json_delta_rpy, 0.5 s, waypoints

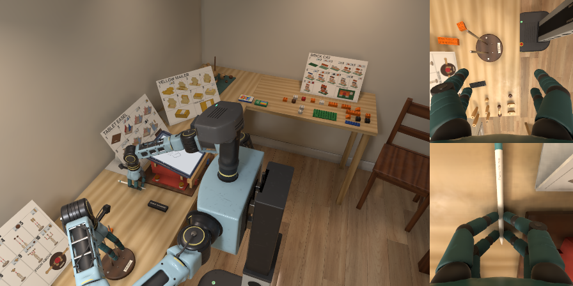R 596 -207 16, 0 0 -100, 0 -100 0, 5, tips 19 -11 131, 19 10 131, -19 11 131, -19 -10 131. L 393 272 292, -1 -17 -98, -100 7 0, 107, tips 19 61 131, 19 -61 131, -19 -61 131, -19 62 131. Base. Camera -146 686 1212, 26 -73 -64, -94 -35 1

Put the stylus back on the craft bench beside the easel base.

{"right": {"position": {"x": 0.0, "y": -0.1, "z": 0.1}, "grip": 0.18, "thumb": {"thumb_x": 0.0, "thumb_y": -7.0, "thumb_z": -0.1}, "index": {"index_x": 0.0, "index_y": 7.5, "index_z": 0.0}, "middle": {"middle_x": 0.0, "middle_y": 7.5, "middle_z": 0.0}, "ring": {"ring_x": 0.0, "ring_y": -7.5, "ring_z": -1.1}}, "left": {"position": {"x": 0.1, "y": -0.2, "z": 0.0}, "grip": 0.96, "thumb": {"thumb_x": -0.3, "thumb_y": 0.0, "thumb_z": -0.2}, "middle": {"middle_x": 0.0, "middle_y": 0.1, "middle_z": 0.1}, "ring": {"ring_x": 0.0, "ring_y": 0.2, "ring_z": 0.0}}, "base": {"forward": -0.1, "left": 0.0, "turn_left": 0.0}}
